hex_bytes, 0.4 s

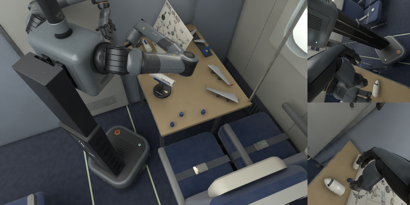R -147 907 991, 27 96 10, -32 0 95, 57, tips 17 10 124, 27 83 125, 6 84 125, -13 40 67. L -294 792 1013, 39 92 -1, 33 -13 94, 56, tips 17 -11 124, 27 -83 125, 6 -83 124, -13 -40 67. Base. Camera 1939, -5 84 55, 100 6 0

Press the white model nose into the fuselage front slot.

873707C2180C7D27DF6568008008008008008008008008008008008008008008008008008006B1800800800800800800800800800800800800800800800
